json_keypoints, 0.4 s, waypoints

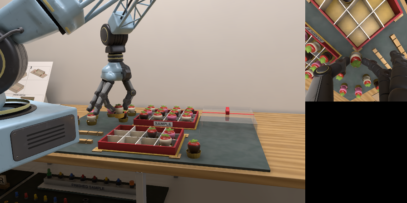R 594 132 114, 1 -1 -100, -90 43 -1, 31, tips 0 -29 176, 30 103 173, 0 25 178, -30 108 170. Camera -206 -567 353, 81 54 -21, 55 -83 -2
{"arm": {"points": [592.0, 133.1, 234.2, 616.7, 121.4, 114.6, 570.6, 143.5, 113.9], "thumb": [0.0, -29.1, 175.9], "index": [30.3, 103.4, 172.6], "middle": [0.0, 25.4, 178.1], "ring": [-30.3, 108.2, 170.1]}}

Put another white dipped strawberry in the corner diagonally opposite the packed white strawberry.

{"arm": {"points": [560.3, 81.6, 216.3, 578.5, 72.6, 96.6, 545.1, 88.6, 96.1], "thumb": [0.0, -24.7, 175.0], "index": [30.3, 103.2, 172.7], "middle": [0.0, 18.5, 176.4], "ring": [-30.3, 112.6, 166.8]}}
